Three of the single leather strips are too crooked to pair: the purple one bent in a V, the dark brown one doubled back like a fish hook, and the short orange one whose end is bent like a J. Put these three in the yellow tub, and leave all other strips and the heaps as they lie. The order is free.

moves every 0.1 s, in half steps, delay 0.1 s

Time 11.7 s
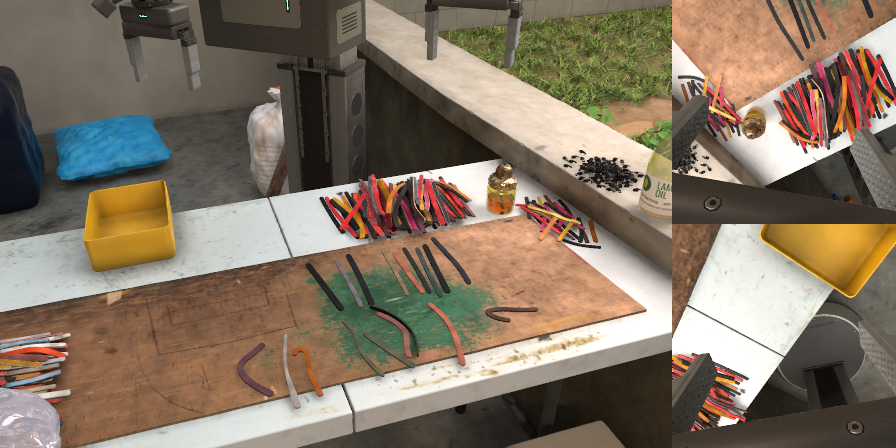C532 R422581503500600500412500548110e399495564 L546570483500600500412500548110e573486538

hold
L502500498
L509500496498500502500
L525502488495502505500
L542506481492504509500
L560514475490504512500e552544516
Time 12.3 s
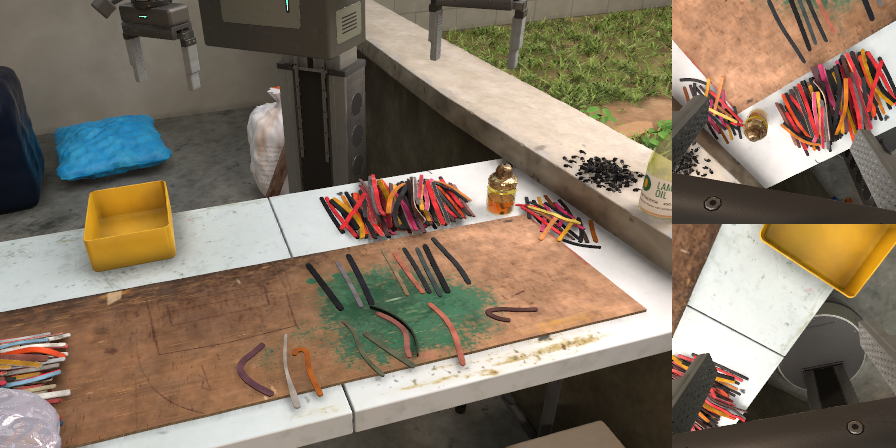C532 R422581502500600500412500548110e399495564 L550571481498600498413499549110e577488540

L573524471487506514500e564560518
L585538469487508516500e568574517
L589552470487512516500e565586512
L589572470485516514500e562600507
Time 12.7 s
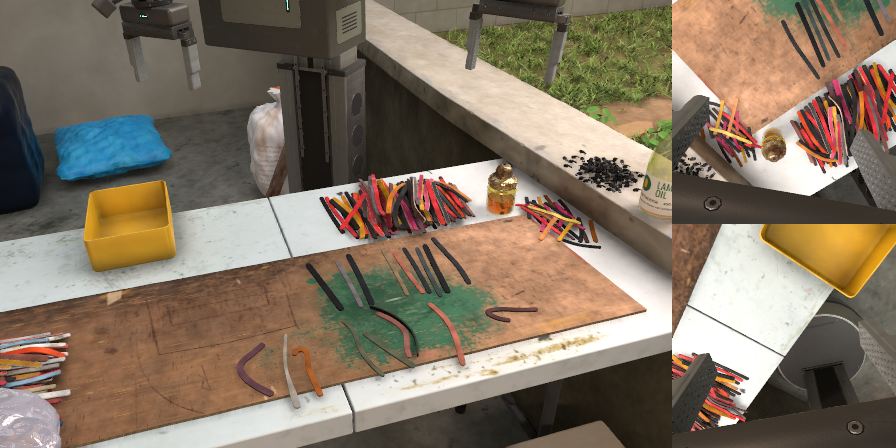C532 R422581502500600500412500548110e399495564 L565577475486599490415494553110e591503543

L580590472486518510500e553608500
L566606474488522508500e543616488
L548618474491528506500e529618477
L527626475493534505500e513616464
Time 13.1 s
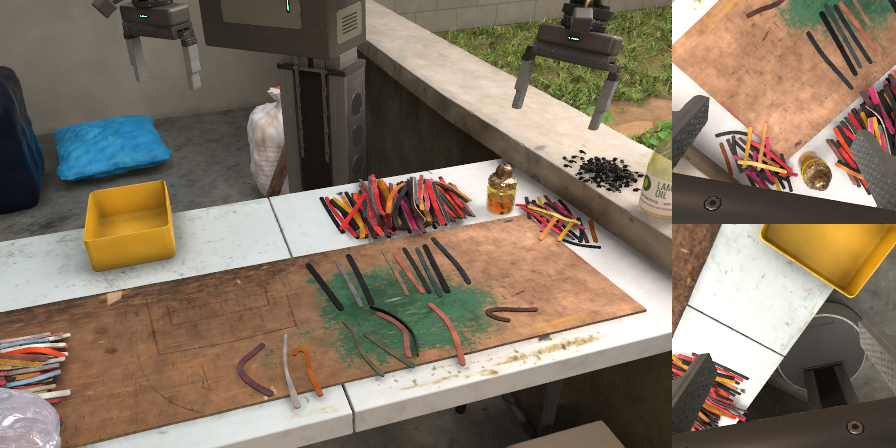C532 R423581503500600500412500548110e399495564 L582599469475595484427492568110e600526541

L507622473494538501500e498610455
L489612470494540497500e487594449
L475600469495540495500e472580444
L469586472495540495500e468568445
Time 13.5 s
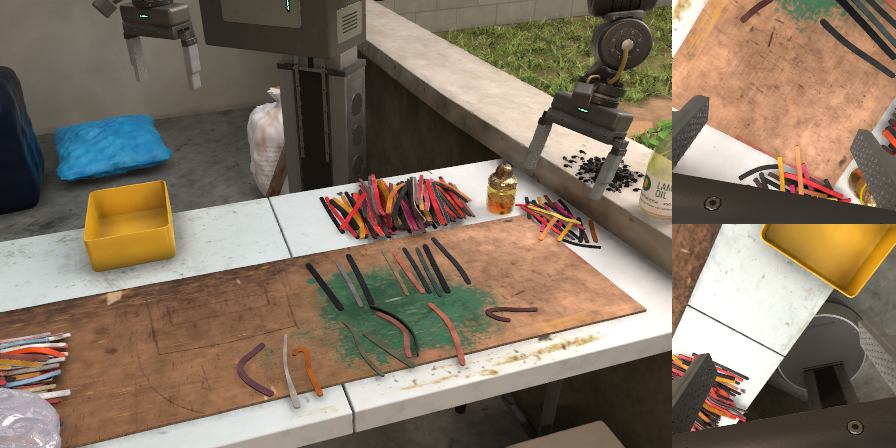C532 R423581502500600500412500548110e399495564 L581622463471595488448495585110e597546531

L465568471495538493500e467556449
L468552474495534493500e468540455
R500500502 L472536476497530493500e467524459
L481522482497522495500
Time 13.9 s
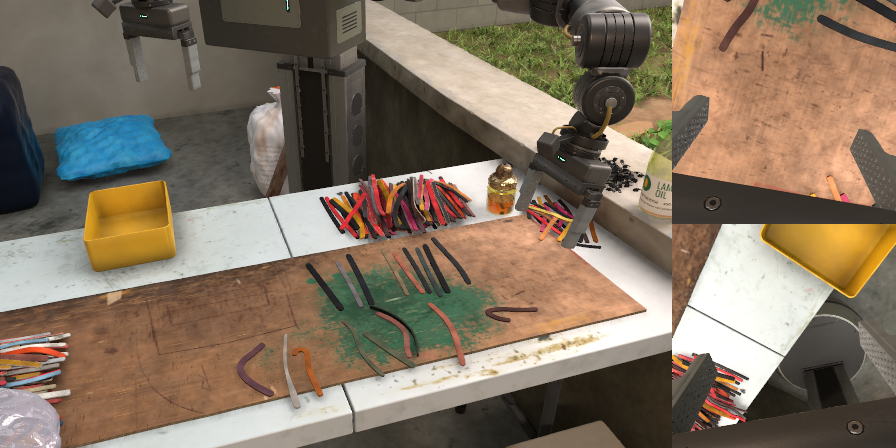C532 R423581502500600500412500548110e399495564 L575634458472596492469499595110e590555521

L486510489499512496500
L493506497498506498500
hold
L502500500500500500500
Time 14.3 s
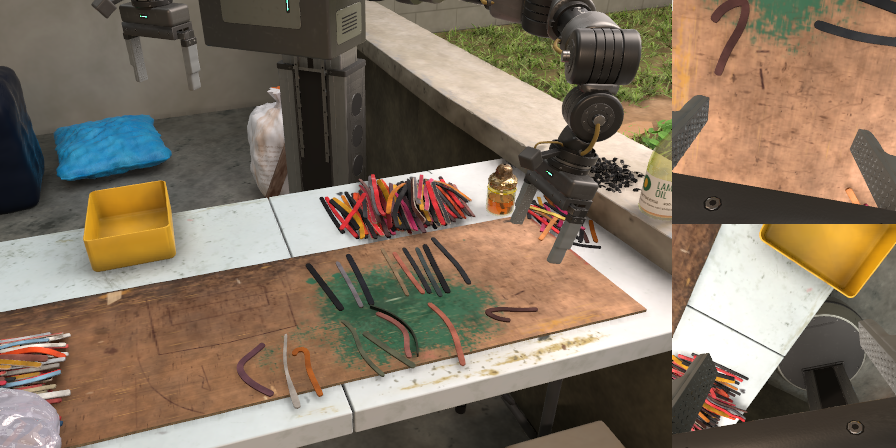C532 R422581502500600500412500548110e399495564 L572636456473596494478500597110e588556519

hold
hold
L494504491500502498460
L488512479501506496460
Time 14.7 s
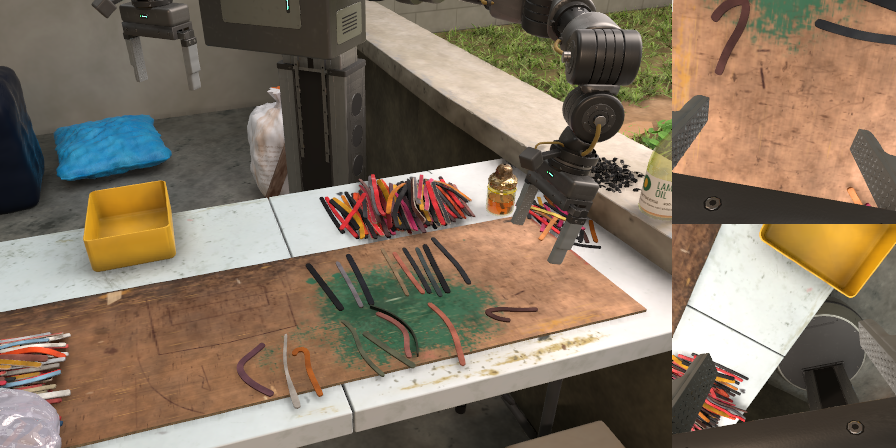C532 R422581502500600500412500548110e399495564 L573636455473596494477500597110e587557518

L478524463502514490460
L474532452503522484500e421512430
L470538445502528478460e405506421
L472538444500528478460e396504426
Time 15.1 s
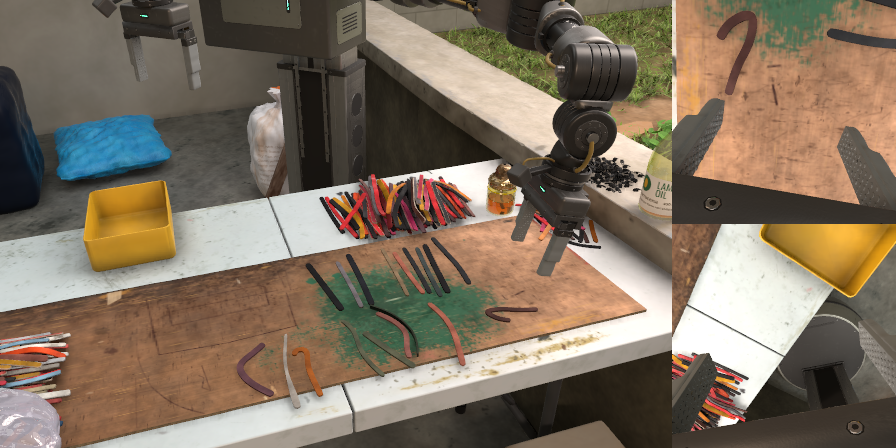C532 R423581502500600500412500548110e399495564 L568642448480598498489500599074e573560505

L474540452500526480460e396510436
L479538457499522482469e398512448
L485532469498514487500e421518465
L492522480497508493500e449520480
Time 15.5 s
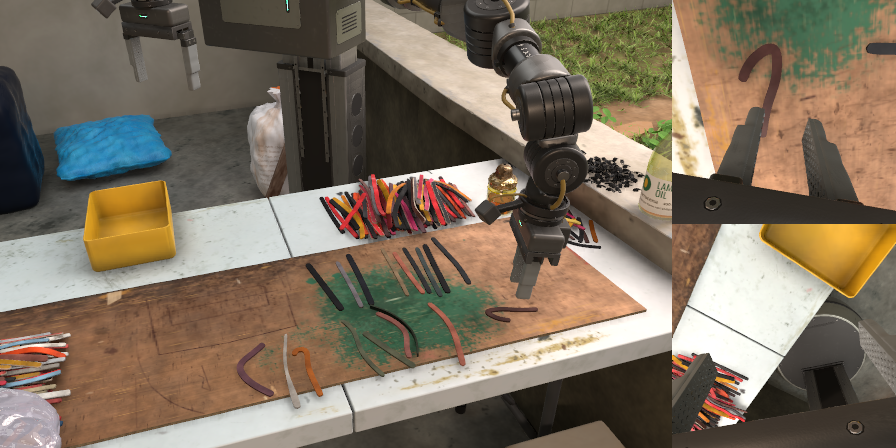C532 R422581503500600500412500548110e399495564 L563650438493600501506499600022e553562494

L500512492e475514491
Le489506494
L500500500500500498500e500498500
hold
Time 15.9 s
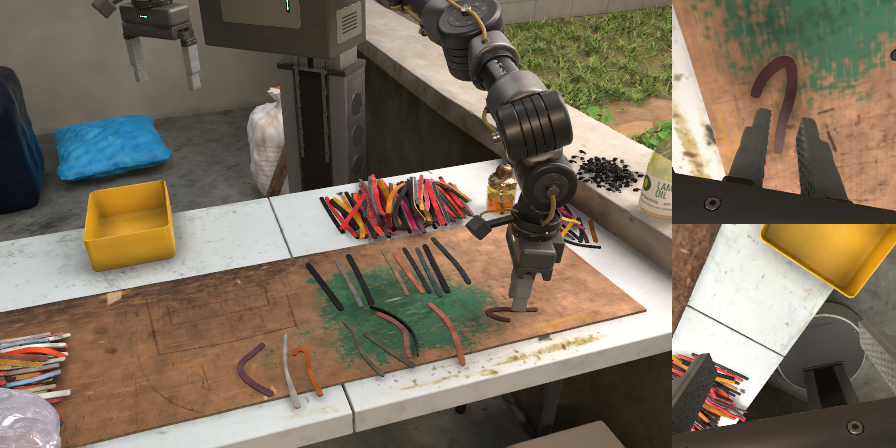C532 R422581503500600500412500548110e399495564 L563652437494600500508500600022e550564493

hold
hold
L504510499
L506518499500502500500
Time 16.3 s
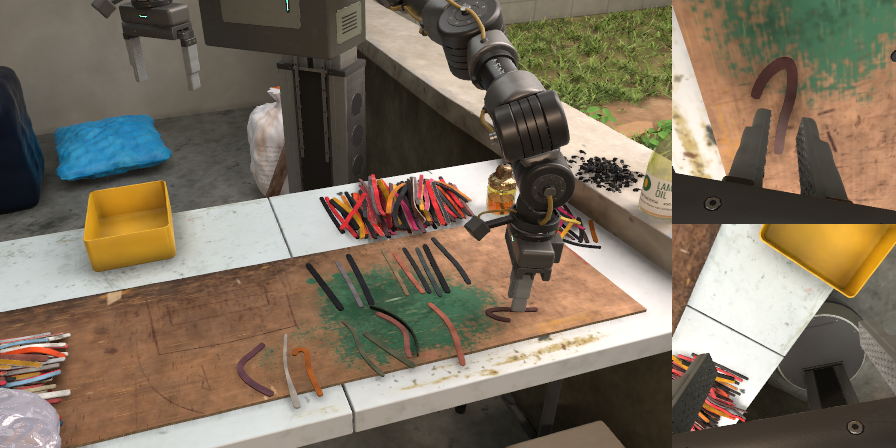C532 R422581503500600500412500548110e399495564 L563652437495600500508500600022e549565493

L502520500500504500500
L500514500
hold
L500502500
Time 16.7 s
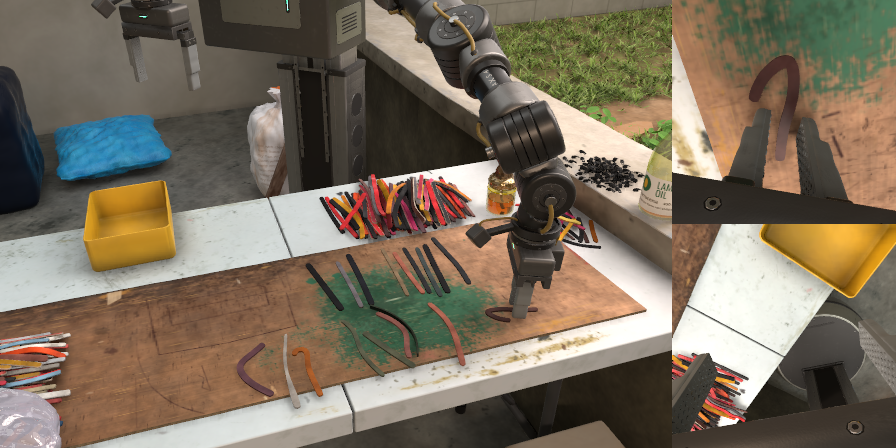C532 R422581502500600500412500548110e399495564 L563655437495600501510500600022e546567492

hold
L500502500500500500478
hold
hold
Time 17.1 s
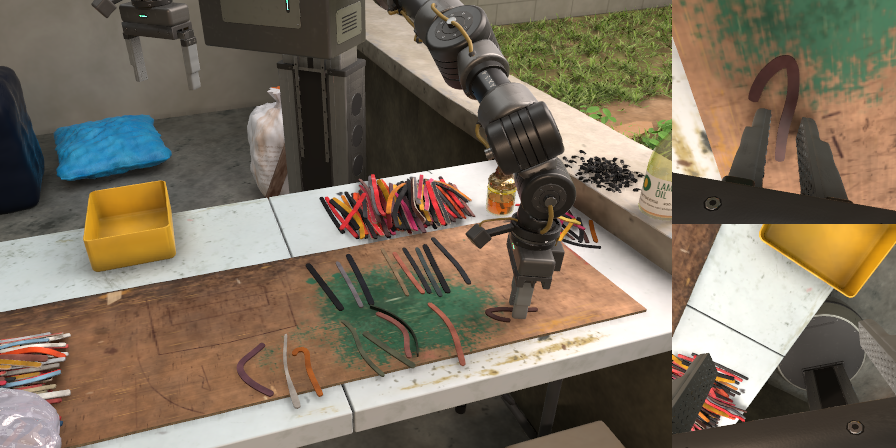C532 R422581503500600500412500548110e399495564 L563655437495600501510500600020e546567492

hold
L500500500
L500490500
L498476500e526474505
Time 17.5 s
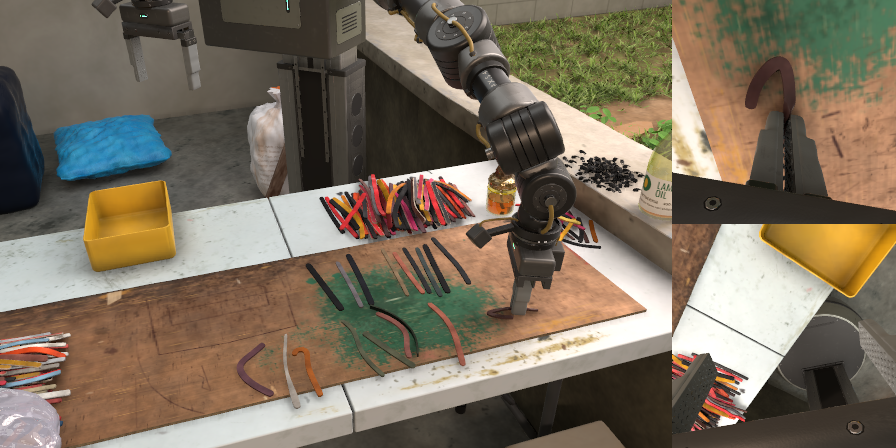C532 R422581503500600500412500548110e399495564 L563655437495600501510500600004e547567492

L496460501e541458508
L493450505e544456512
L489456506
L487466506
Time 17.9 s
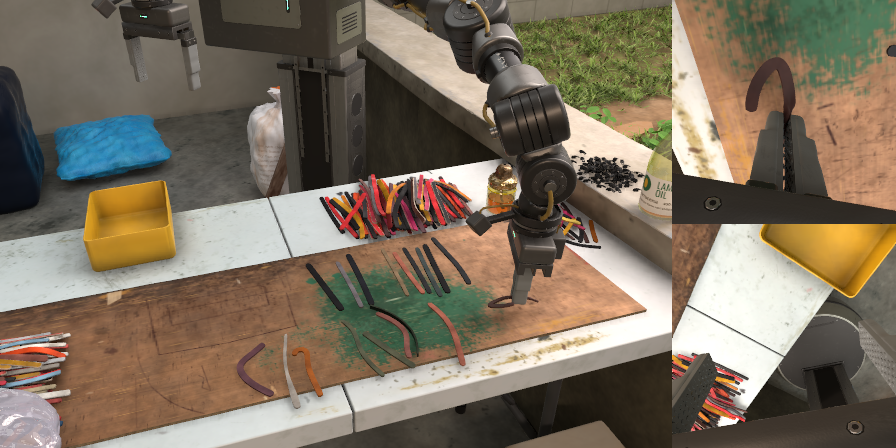C532 R422581503500600500412500548110e399495564 L563647437495600500510500600004e555559494

L491482504
hold
hold
L500500500
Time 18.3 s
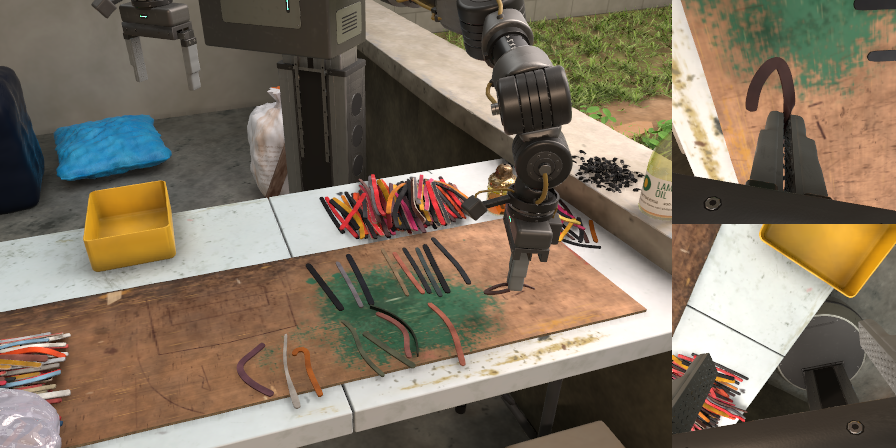C532 R422581502500600500412500548110e399495564 L561644437495600501510500600004e557557495

hold
hold
R491500504 L487494504500498500500
R482500511500502500500 L472488509500496500500
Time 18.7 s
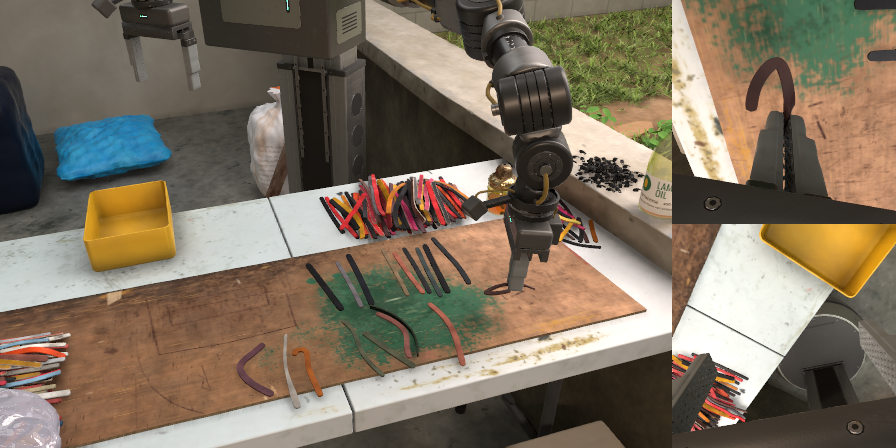C532 R422581503500600500412500548110e398495564 L560644437495600501509500600004e557557495

R464498520500506500500 L452476519500494500500
R450498529500508500500 L432466526500492500500e536470515
R436498537500512500500 L415458531500490500500e526462513
R425500541500514500500 L404460535500488500500e513460507
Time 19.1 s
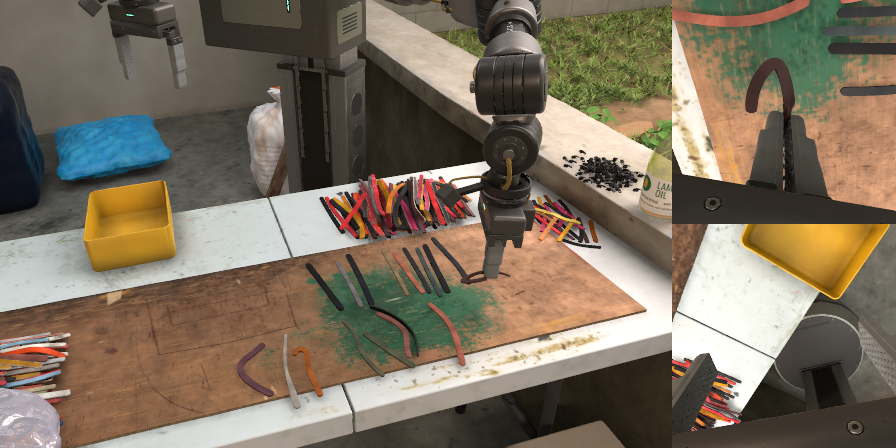C532 R413581508500600500415500552110e389492567 L548638442495600500504500600004e564551498

R421500542500516500500e456486516 L397464538500484500500e500460500
R421500544500518500500e426484535 L395472537502484500500e485462493
R422500545500518500500 L395480539502484500500e476470487
R421498544500518500500 L393486539502482500500e468480484
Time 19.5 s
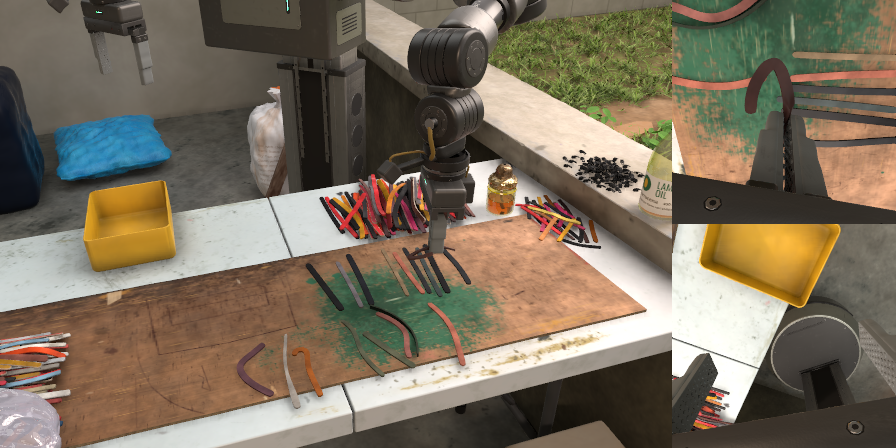C532 R397581517500600500422500562110e374489574 L527632449496600499493500600004e562544497

R421500544500518500500 L393492539500480500500e459488480
R423498543500518500500 L393496537500480500500e448488476
R423500543500518500500 L393500539502480500500e442490475
R423502543500518500500 L393502539502480500500e435496476
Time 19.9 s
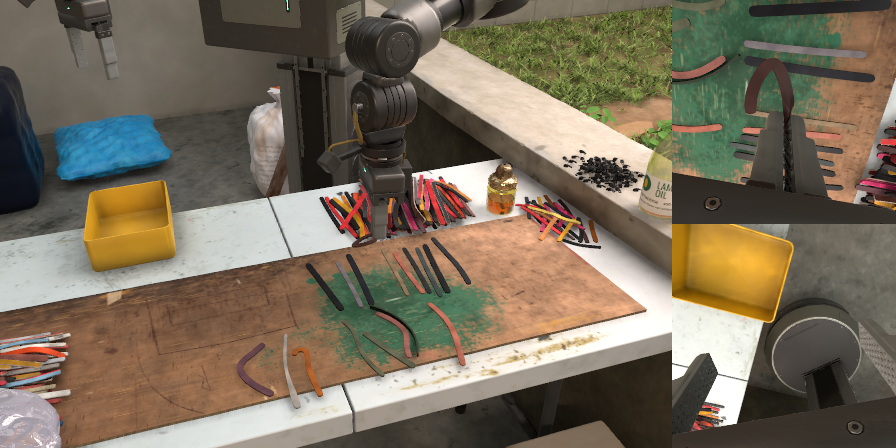C532 R379581526500600499432500573110e361487583 L502631458497600499478500597004e552542493

R425500543502516500500 L393498539500480500500
R429498540502514500500 L393496539500480500500e421490477
R441498534500510500500 L393498539500480500500e417486478
R450500527500508500500 L395500537502480498500e410490481
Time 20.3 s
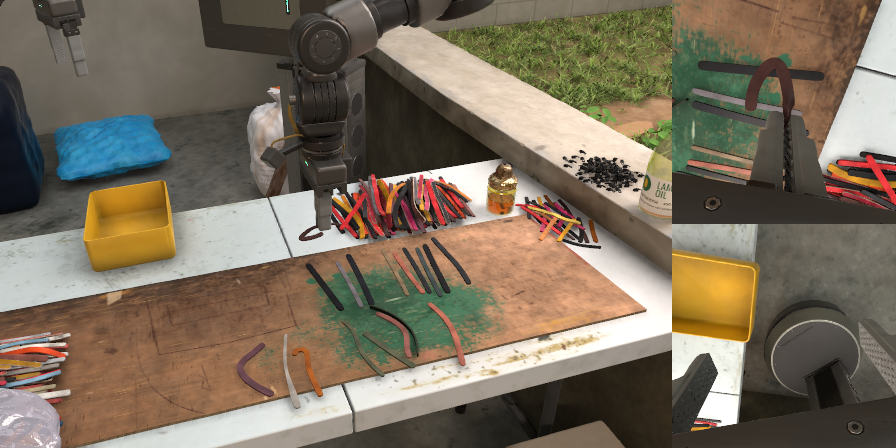C532 R366581533500600500438500578110e351486591 L482631465497600498466500594004e536540488

R466502518500506500500 L395500537502478498500e411502485
R478500510 L395500537500478500500e408502491
L393498539500478500500e397490497
R497498504 L395498539500480500500e396484503
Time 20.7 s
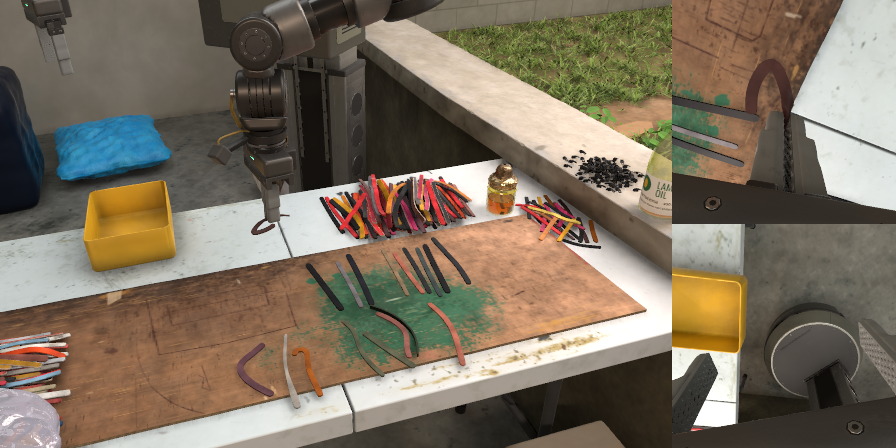C532 R361581536500600500440500580110e348487595 L461631473498600499452500588004e517539486

L393496537500480500500
L393498539500480500500
L393500539502480500500
L393500539502482500500e398504524
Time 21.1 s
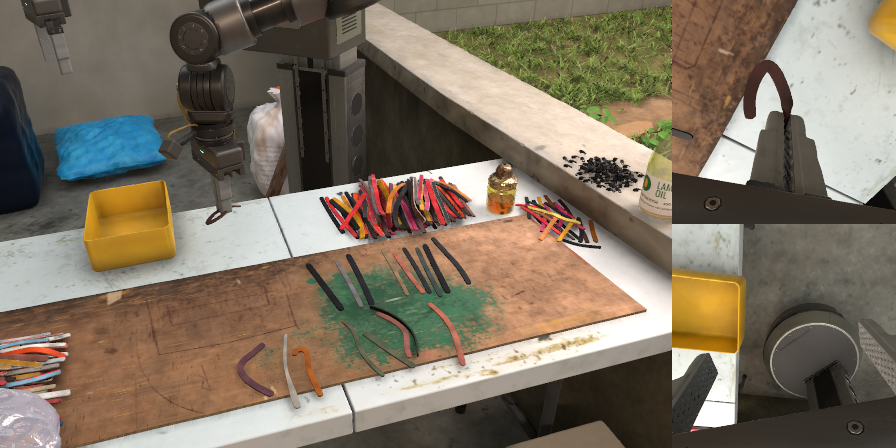C532 R361581536500600500440500580110e348487595 L438631481499600499440500580004e495539488

L395500537500482500500e392488535
L393498539498484500500e390488543
L393498539500484500500
L395500537500484500500
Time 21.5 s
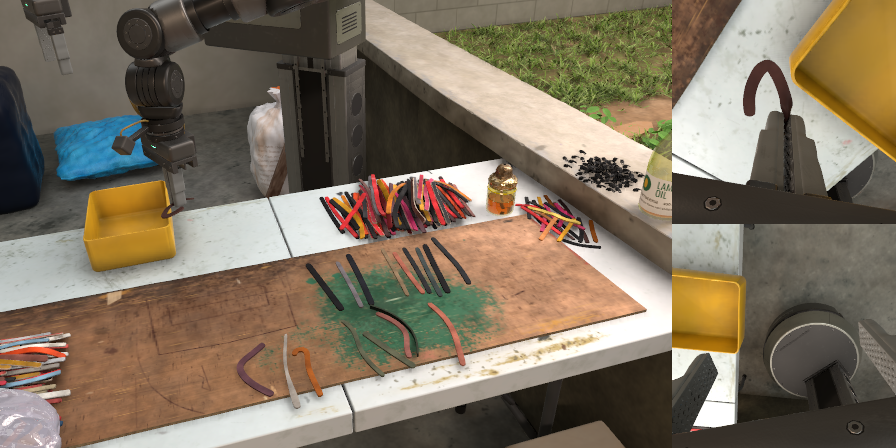C532 R361581536500600500440500580110e348487595 L417630488500600499431500572003e473539496

L400518536500484500500
L411540532500486500500
L434566524500490500500
L461584513500492500500
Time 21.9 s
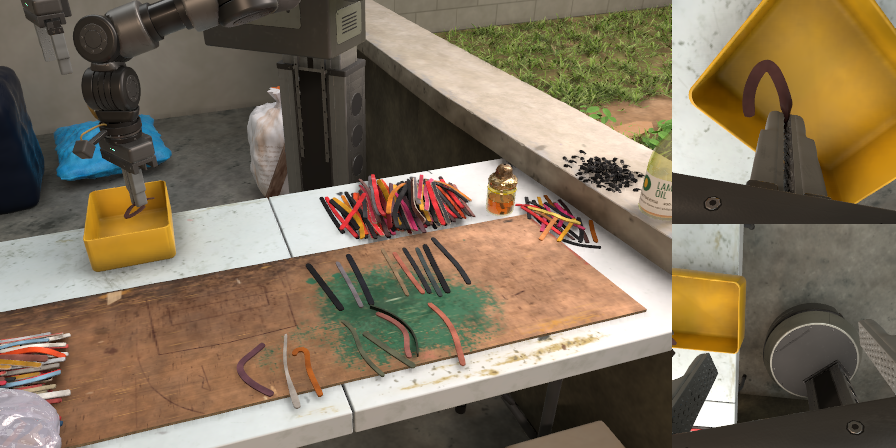C532 R361581536500600500440500580110e348487595 L398638495501600500424500565003e454547508

L485582505
R502500498 L498568500498498502500
L502550498
L502532498500500502519
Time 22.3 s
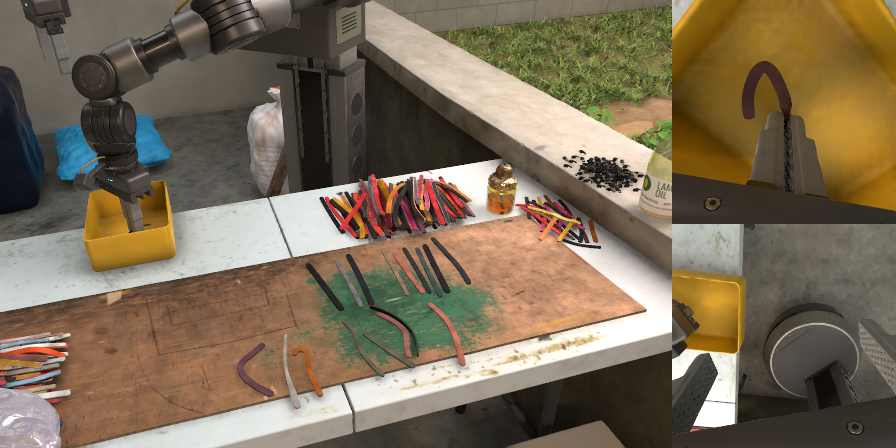C532 R361581536500600500440500580110e348487595 L396653496500600500423500564003e450558513

L500516498500500500500
hold
hold
hold
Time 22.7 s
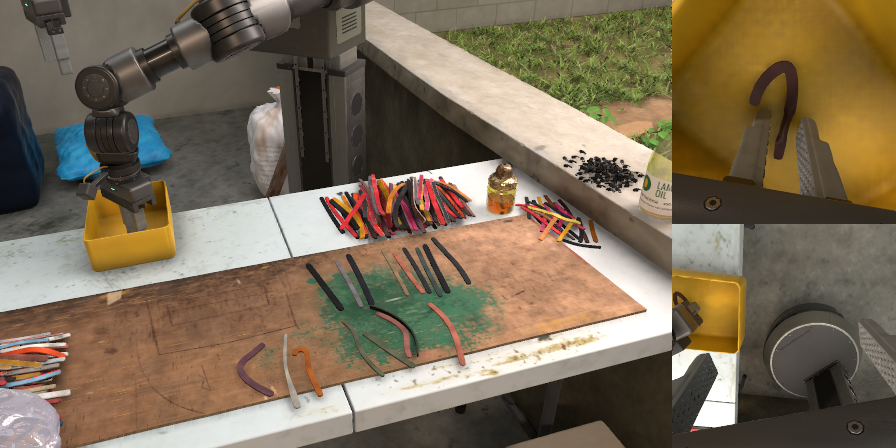C532 R361581536500600500440500580110e348487595 L396654496500600500423500564022e450560513

hold
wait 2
L500486500
L502470500
L502446500500496502500
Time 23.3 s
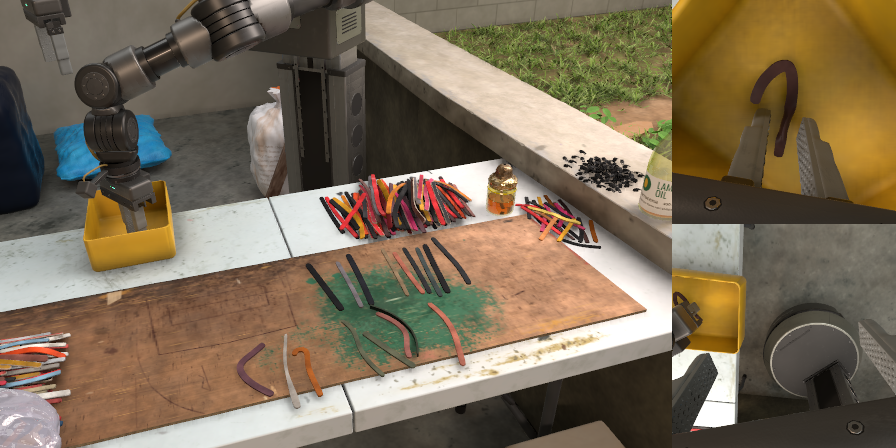C532 R361581536500600500440500580110e348487595 L396652496500600500423500564022e450558512

L504428499499494504500
L512412488497490504500
L528410473495486503500e546434462
L548432450493484503500e559444456
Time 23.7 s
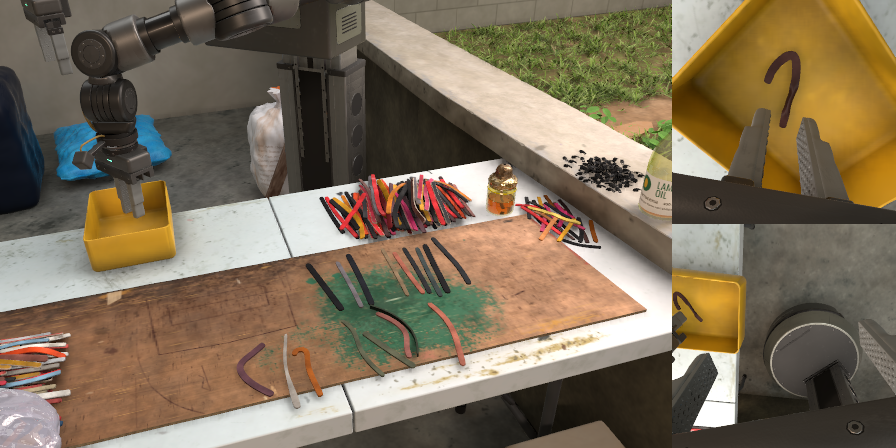C532 R361581536500600500440500580110e348487595 L400633492497600496418500557022e458546505

L565460435493482505500
L573486424493480505500
L578504419493480505500
L578510419491478504500
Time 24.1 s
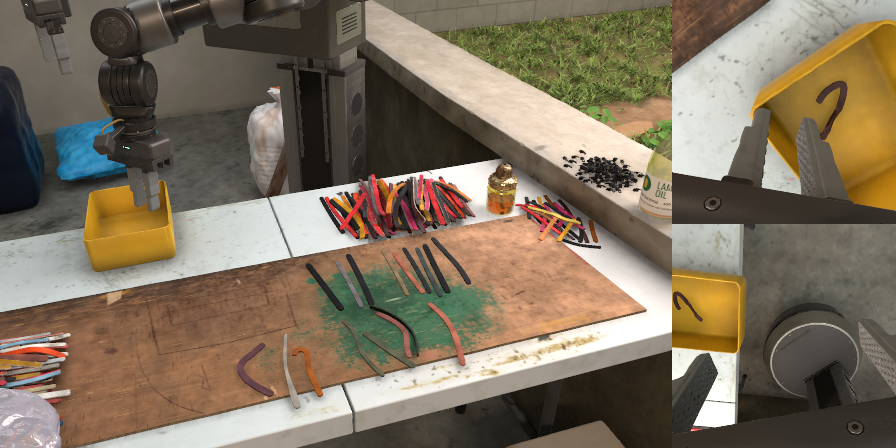C532 R361581536500600500440500580110e348487595 L413630478495599491412500547022e473543496

L578508421491478504500
L576508421489478504500e570498472
L578508419489476504500
L579508417487476504500
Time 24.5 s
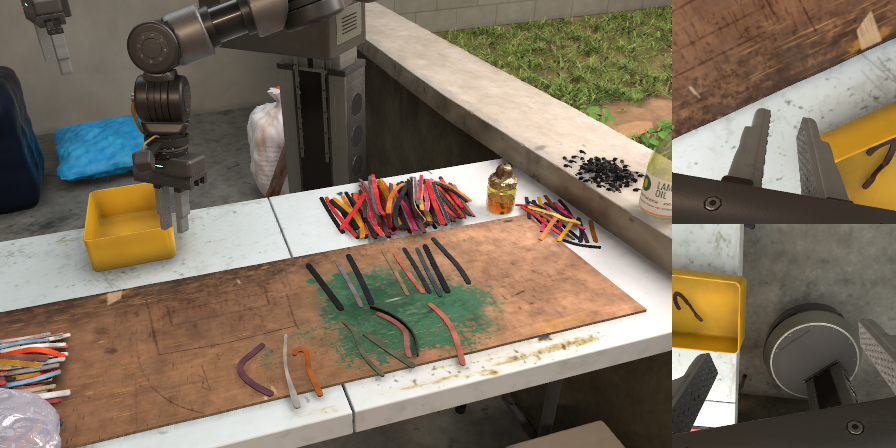C532 R361581536500600500440500580110e348487595 L429632462494598483405500532022e488543490

L578510419489476502500
L578508419489476502500
L580508419487476502500
L580508419487476502500e544504492
